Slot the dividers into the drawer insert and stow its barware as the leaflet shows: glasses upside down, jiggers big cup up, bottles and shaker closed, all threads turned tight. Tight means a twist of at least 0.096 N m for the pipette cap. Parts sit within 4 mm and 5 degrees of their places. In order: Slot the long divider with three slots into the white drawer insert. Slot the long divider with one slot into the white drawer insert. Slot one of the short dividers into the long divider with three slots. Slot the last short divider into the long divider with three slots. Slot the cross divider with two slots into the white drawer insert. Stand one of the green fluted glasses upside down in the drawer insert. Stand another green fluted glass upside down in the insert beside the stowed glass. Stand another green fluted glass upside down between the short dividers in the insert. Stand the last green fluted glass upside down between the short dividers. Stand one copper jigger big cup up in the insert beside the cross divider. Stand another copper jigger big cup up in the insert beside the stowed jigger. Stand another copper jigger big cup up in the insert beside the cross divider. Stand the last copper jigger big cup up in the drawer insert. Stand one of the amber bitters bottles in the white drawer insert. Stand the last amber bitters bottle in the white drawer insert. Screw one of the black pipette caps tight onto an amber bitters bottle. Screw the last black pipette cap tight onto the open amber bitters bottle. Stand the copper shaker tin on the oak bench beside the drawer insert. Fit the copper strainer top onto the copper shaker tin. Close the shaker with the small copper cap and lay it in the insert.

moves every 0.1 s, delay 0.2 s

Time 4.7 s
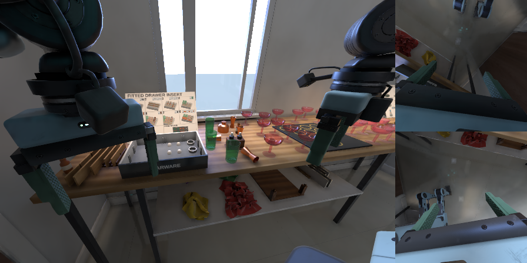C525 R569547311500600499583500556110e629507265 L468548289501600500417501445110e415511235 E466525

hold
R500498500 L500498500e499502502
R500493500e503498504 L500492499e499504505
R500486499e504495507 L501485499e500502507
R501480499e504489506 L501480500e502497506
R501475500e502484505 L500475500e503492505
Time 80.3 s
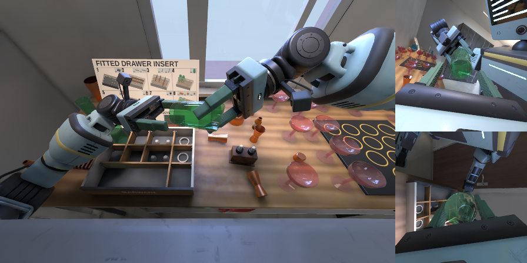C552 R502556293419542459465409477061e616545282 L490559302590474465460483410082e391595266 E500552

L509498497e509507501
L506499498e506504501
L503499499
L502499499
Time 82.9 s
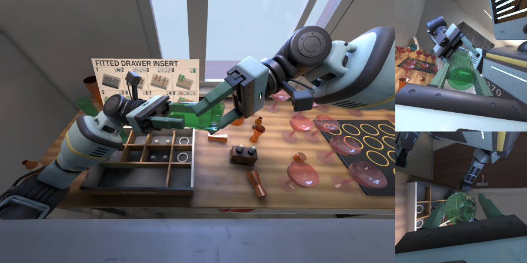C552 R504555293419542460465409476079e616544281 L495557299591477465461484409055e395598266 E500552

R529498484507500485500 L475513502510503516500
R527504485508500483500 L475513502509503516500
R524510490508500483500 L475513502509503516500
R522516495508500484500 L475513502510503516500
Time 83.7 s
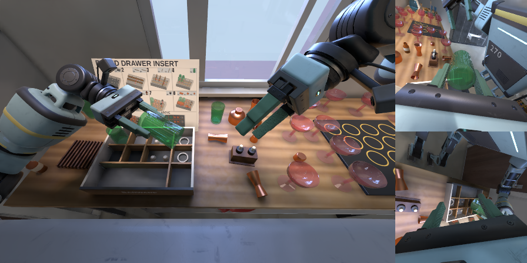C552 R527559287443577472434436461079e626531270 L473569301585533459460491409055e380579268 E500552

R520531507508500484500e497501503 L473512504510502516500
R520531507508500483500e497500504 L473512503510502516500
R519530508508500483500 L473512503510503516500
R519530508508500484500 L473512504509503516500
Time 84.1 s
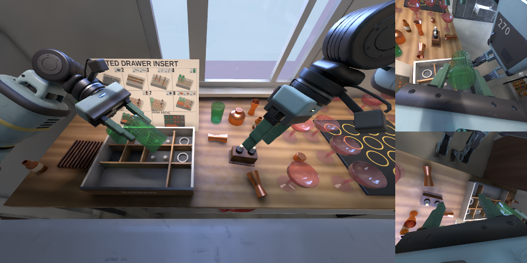C552 R537574290467593484419464454079e625530270 L460576302570562464458494409055e375570266 E500552

R520531508508500484500 L472512504509503516500
R520530508508500484500 L472510504510502516500
R515522506506500487500 L472511504510502516500
R507509502503500494500 L472511504509503516500
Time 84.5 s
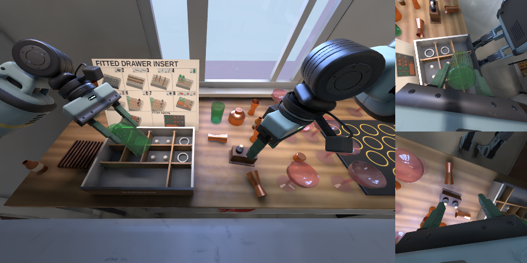C552 R545588294491600496413490451079e623530273 L448581304551581472456497410055e372565265 E500552

L472510504509503516500
R500500500 L472510505510503517500
L471510505510502517500e492489492
L471509505509502516500e491484491
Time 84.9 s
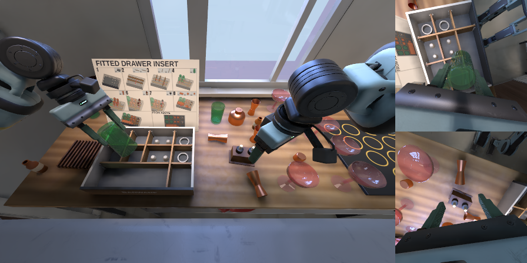C552 R548592295500600500413500451079e622530274 L437586306531593482453499412055e370562263 E500552

L475510504508502514500e492489491
L481515503507502511500
L488514502504502507500
L493508501502501504500
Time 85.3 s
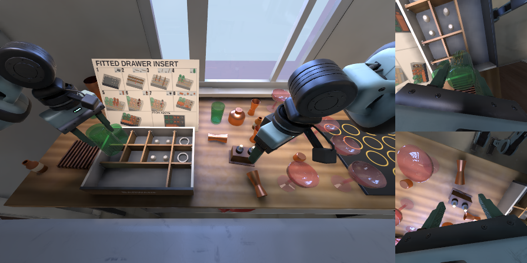C552 R548592295500600500413500451079e622530274 L424590308507600495450499413055e367557259 E500552

L497503501
hold
hold
hold
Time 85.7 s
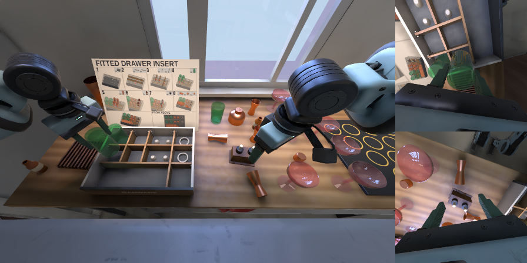C552 R548592295500600500413500451079e622530274 L421594308499600499449499414055e366558258 E500552

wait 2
L499514500
L498528500
L498529499
L499524500
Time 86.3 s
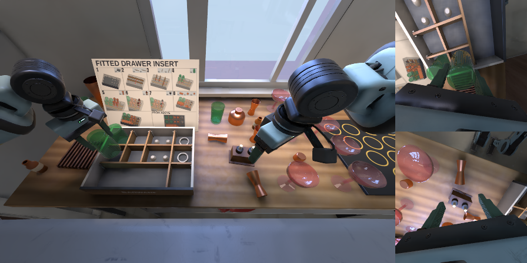C552 R548592295500600500413500451079e622530274 L420601308500600499449499414055e366560256 E500552

L499519500
L500515500
L500511500
L500508500
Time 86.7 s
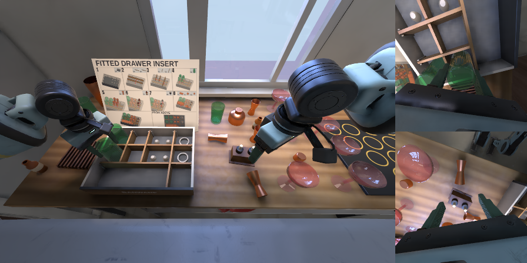C552 R548592295500600500413500451079e622530274 L420609308500600499449499414055e365562255 E500552

hold
hold
hold
L500502500500500500512
hold
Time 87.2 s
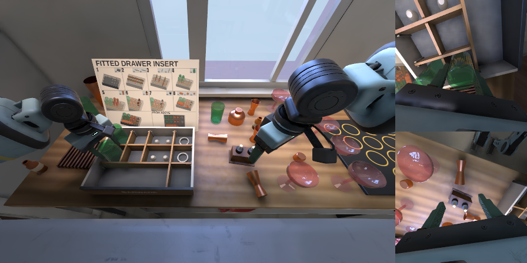C552 R548592295500600500413500451079e622530274 L420611308500600499449499414055e365564255 E500552

hold
hold
L500494500
L500483500
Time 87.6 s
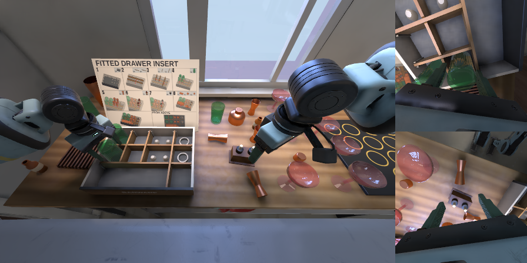C552 R548592295500600500413500451079e622530274 L420612308500600499449499414067e365564255 E500552

L499475501
L499473501
L495473507500500500518
L488474516501500500500
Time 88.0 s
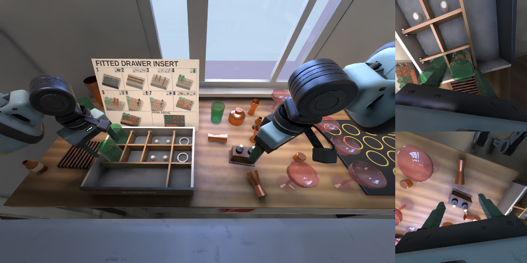C552 R548592295500600500413500451079e622530274 L420604309500600499449499414067e365562255 E500552

L487480517
L493491509
hold
hold
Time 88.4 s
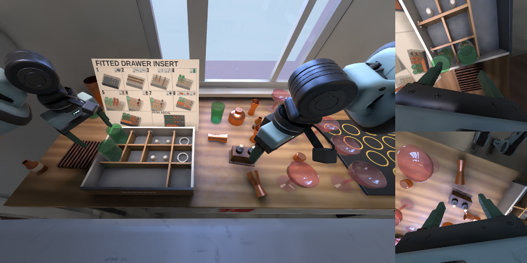C552 R548592295500600500413500451079e622530274 L416594314500600500449500414085e366559257 E500552

hold
L500500500
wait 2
B500502500
B502507500
B505514500
B507520500
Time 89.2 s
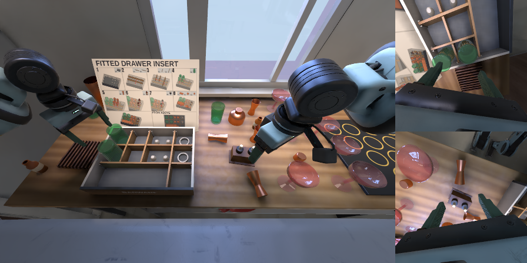C552 R548592295499600500413500451079e622530274 L415594314500600500449500414085e366559258 E500552

B509526500
B511530500
B512532500
B513533500
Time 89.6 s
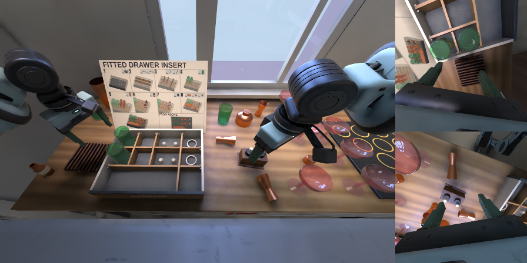C552 R548592295499600500413500451079e622530274 L415594314500600500449500414085e366559258 E500552

B512532500
B511529500
B509525501
B507520501
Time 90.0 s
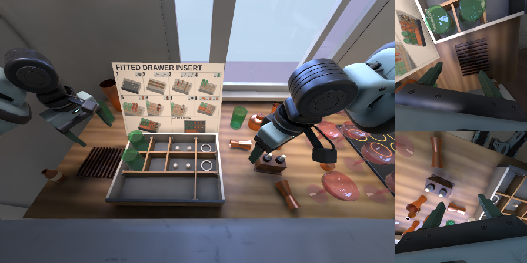C552 R548592295500600500413500451079e624530273 L416595314500600500449500414085e368558257 E500552

B505514500
B503507499
hold
hold
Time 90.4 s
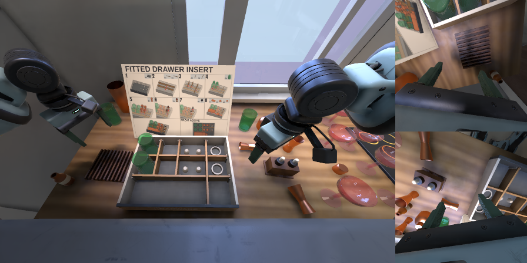C552 R548592295500600500413500451079e623530273 L416595314500600500449500414085e367558258 E500552

hold
hold
hold
hold
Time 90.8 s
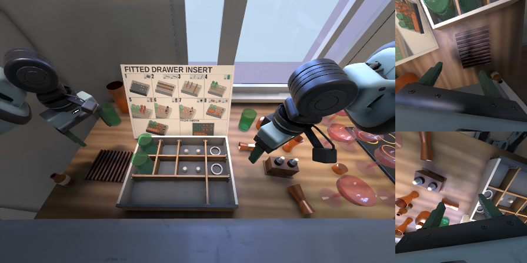C552 R548592295500600500413500451079e622530274 L415594314500600500449500414085e366559258 E500552

hold
L495500513500508500500
L490501527500515500500
L489501532500517500500
L489501532500518500500
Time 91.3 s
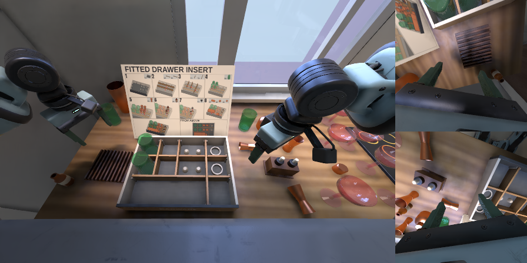C552 R548592295500600500413500451079e622530274 L414594318500600500442500419085e368559261 E500552

L489500531500518501500
L489500530501517501500
L489501531501517500500
L489501532500518500500
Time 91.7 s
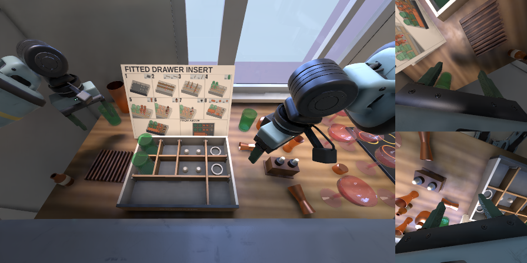C552 R548592295500600500413500451079e622530274 L409595332500600499422500437085e373559268 E500552

L489500531500518501500
L489500531501518501500
L489500531501517500500
L489501530501517500500
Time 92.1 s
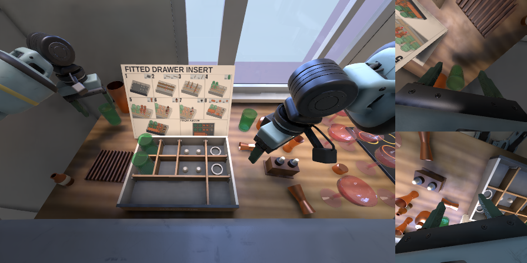C552 R548592295500600500413500451079e622530274 L405595344500600499410500457085e379558274 E500552

L491506525501514501500
L494509519501510501500
L496507512500507501500
L498503506
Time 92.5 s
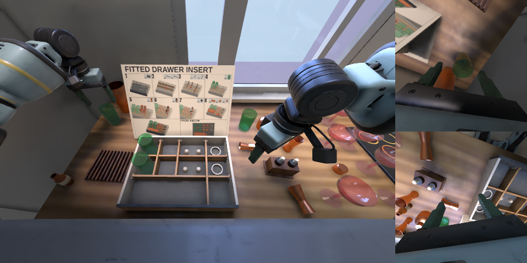C552 R548592295500600500413500451079e622530274 L400597358500600500402500482085e389555283 E500552

L500501502501501500500
hold
hold
hold
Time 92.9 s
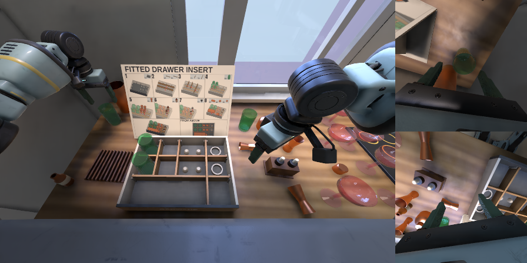C552 R548592295500600500413500451079e622530274 L399598360500600500401500487085e390555284 E500552

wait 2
L496502498
L493506496e493500495
L495516497
L499525499
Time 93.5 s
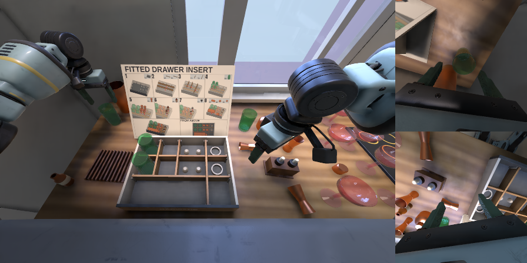C552 R548592295500600500413500451079e622530274 L399598360500600500401500487085e390555284 E500552

L500527500
L500522500
L500517500
L500512500
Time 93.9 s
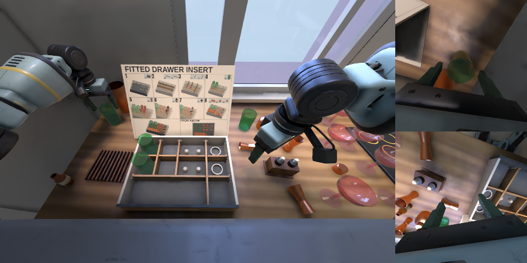C552 R548592295500600500413500451079e622530274 L397608359500600500401500487085e388559282 E500552

L500508500
L500505500
hold
L500501500
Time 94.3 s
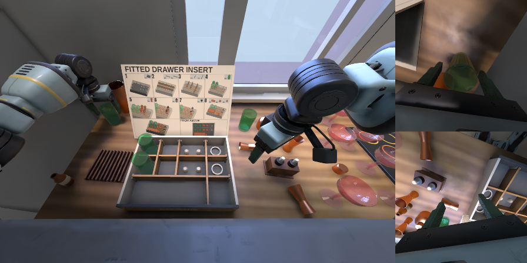C552 R548592295500600500413500451079e622530274 L397614359500600500401500487085e389562282 E500552

L500500500500499500460
L500500500500499500460
L500500500500500500460
L500500500500501500460
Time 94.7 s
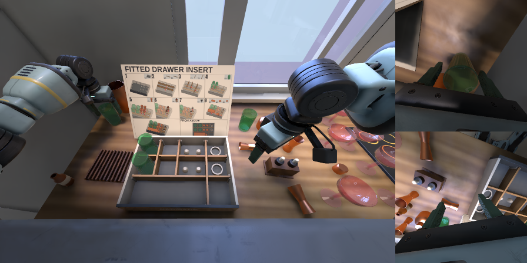C552 R548592295500600500413500451079e622530274 L397614359500600500401500486079e389562282 E500552

L500500500500500500490
L500500500500500500490
L500500500500500500490
hold
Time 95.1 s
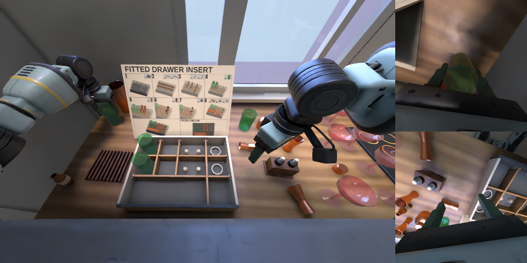C552 R548592295500600500413500451079e622530274 L397614359500600500401500487061e389562282 E500552

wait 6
R501500501
hold
R500500500
hold
L500498500
L500488500
L500476500
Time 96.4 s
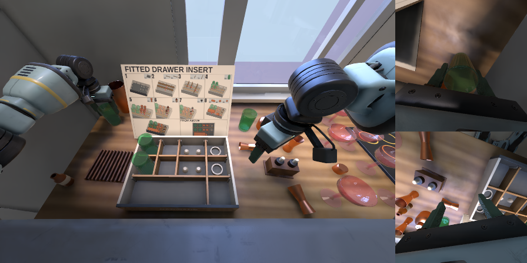C552 R548592295500600500413500451079e622530274 L397614359500600500401500486061e389562282 E500552

L500469500
L500468500
L500463500e500481503
L501459500e501478503
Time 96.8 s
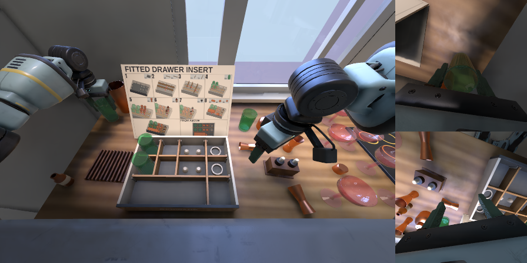C552 R548592295500600500413500451079e622530274 L397606359500600500401500486061e388559282 E500552

L500456500
L500455500
L500455500
L501459500
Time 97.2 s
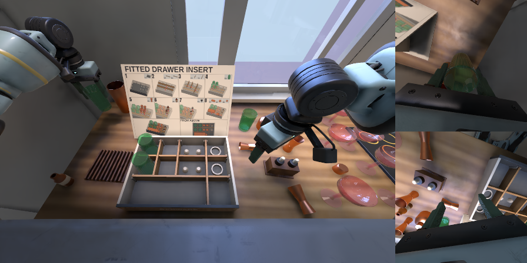C552 R548592295500600500413500451079e622530274 L397588359500600500401500486061e389550284 E500552

L500475500
L500492500
hold
hold
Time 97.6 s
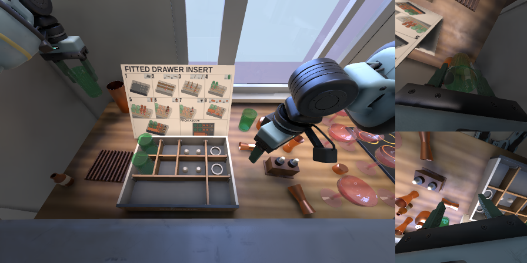C552 R548592295500600500413500451079e622530274 L397571359500600500401500487061e392541286 E500552

hold
hold
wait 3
B499498500
B496492500
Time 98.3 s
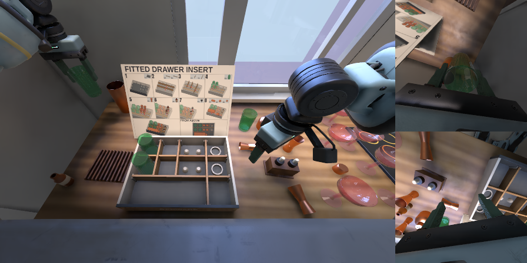C552 R548592295500600500413500451079e622530273 L397572359500600500401500487061e392541286 E500552

L501499500 B492485500
B488478500
B485473500
B484470500
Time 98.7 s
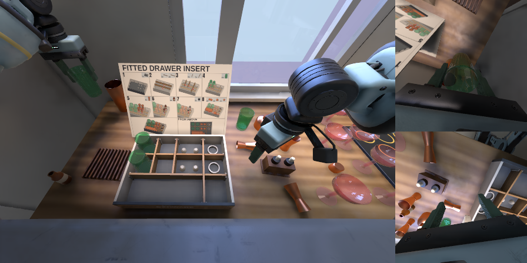C552 R549592295500600500413500451079e623530273 L398572359500600500401500487061e393541286 E500552

B484469500
B484471500
B486475500
B490480500
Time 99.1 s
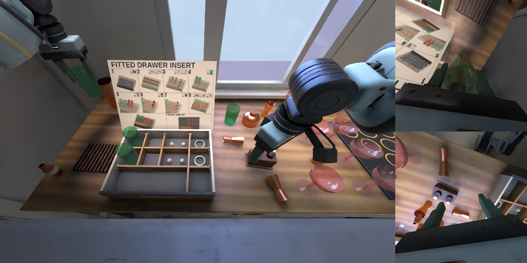C552 R548592295500600500413500451079e620530274 L398572359500600500401500487061e390541287 E500552

B494488500
B497496500
hold
hold
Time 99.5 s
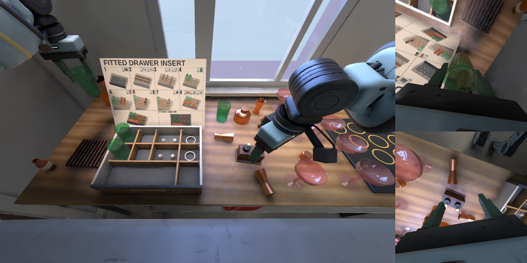C552 R548592295499600500413499451079e621530274 L397571359499600500401499486061e391541286 E500552

hold
hold
hold
hold
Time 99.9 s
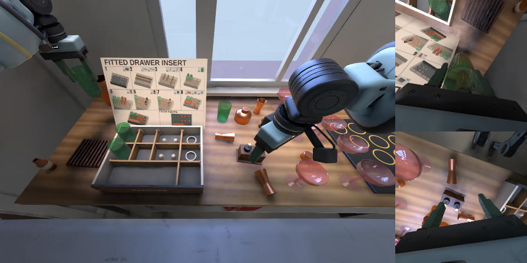C552 R548592295500600500413500451079e622530273 L397572359500600500401500486061e392541286 E500552

hold
hold
R501500501500501500500
R502500501501502500500
R504500502501503500500
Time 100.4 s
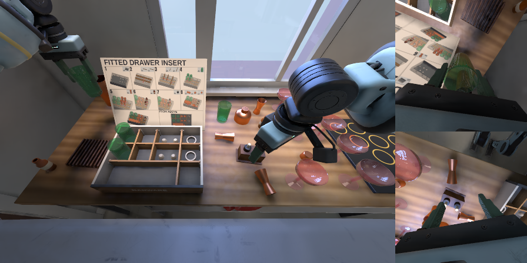C552 R548592295500600500413500451079e622530273 L398572359500600500401500487061e392541286 E500552

R506500504501504500500e503495495
R507500505502505500500e503492494
R508499505502507500500e503495494
R510499506503508499500e505495493
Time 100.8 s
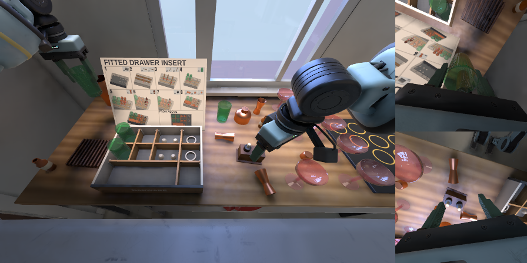C552 R550592296500600501411500455079e623529272 L398572359500600500401500487061e392541286 E500552

R512500507503509500500e505494491
R514499508504510500500e506492489
R516499509504512500500e507493488
R516498509504513501500e507493487
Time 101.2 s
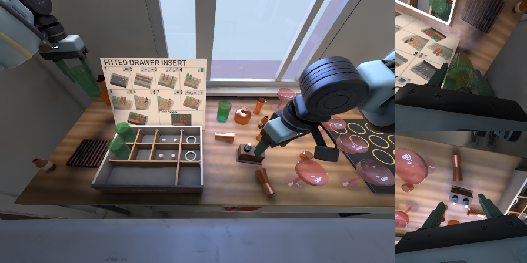C552 R554591299500600506406502466079e625526269 L398572359500600500401500487061e392541286 E500552

R517498509505514502500e509493484
R520498510505514502500e510493482
R521498510505515502500e510494482
R521497510506516503500e510496481
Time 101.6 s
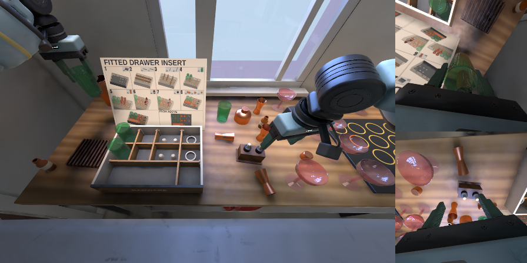C552 R563591303501599513401502488079e630522260 L398572359500600500401500487061e392541286 E500552

R522497509506517504500e509496480
R523498508506518505500e510497478
R523498509506518505500e511500478
R522498508506518506500e510501478
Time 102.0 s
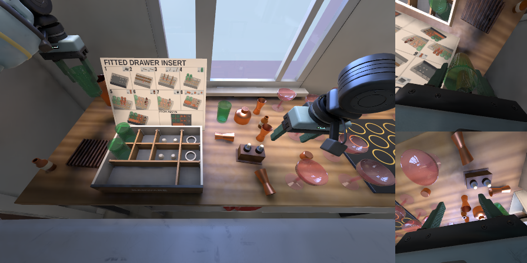C552 R571590307500598520401498510079e634521254 L398572359500600500401500487061e392541286 E500552

R522498508507518508500e509503477
R520499508507518509500e510506477
R519500508507518510500e510508477
R518500509507517511500e509510478
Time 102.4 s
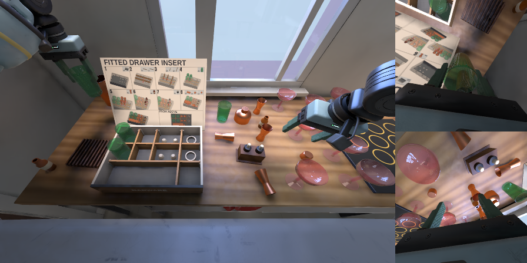C552 R582589311496595531410483539079e640522241 L398572359500600500401500487061e392541286 E500552

R515500509507516512500e509513479
R513500509507515513500e508516480
R510501510508514514500e507518482
R507501511508513515500e506519484
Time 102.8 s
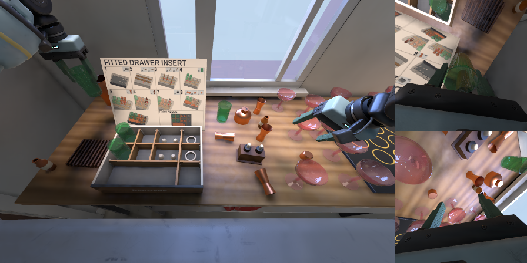C552 R589589315489590543427463558079e644528232 L398572359500600500401500487061e392542286 E500552

R504501512507512516500e506523486
R500501513507511517500e505526489
R496500514508509517500e503524492 Le500499500
R491499515508507517500e502525496
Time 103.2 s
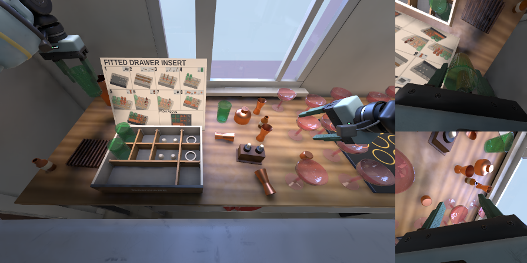C552 R591589320480582554448444564079e646535227 L398572359500600500401500487061e392541286 E500552

R487498516508506518500
R484497517508504518500e500526503 Le501499500
R480496518508502518500e498528507
R475492519508501517500e497524512
